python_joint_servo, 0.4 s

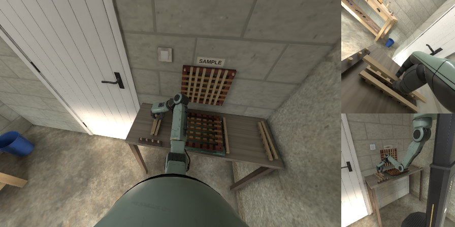R joints 5 30 82 46 -97 -74, 679 109 89, 14 15 -98, 17 97 17, 2, tips 19 41 148, 22 71 150, 8 54 76, -14 51 68. Torso joints 619. Base. Head 1 49. Camera 108 2 796, 65 1 -76, 2 -100 0
arm.servo_j([0.084, 0.524, 1.438, 0.806, -1.687, -1.298])
arm.gripper.move(0.002)
arm.move_thumb(0.019, 0.041, 0.148)
arm.move_index(0.022, 0.071, 0.150)
arm.move_middle(0.008, 0.054, 0.076)
arm.move_ring(-0.014, 0.051, 0.068)
torso.move(0.619)
base.move(0.000, 0.000, 0.000)
head.move(0.022, 0.856)

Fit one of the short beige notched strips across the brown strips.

arm.servo_j([0.320, 0.489, 1.453, 0.938, -1.808, -1.425])
arm.gripper.move(0.000)
arm.move_thumb(0.021, 0.053, 0.145)
arm.move_index(0.023, 0.060, 0.146)
arm.move_middle(0.008, 0.053, 0.076)
arm.move_ring(-0.014, 0.052, 0.067)
head.move(0.022, 0.859)
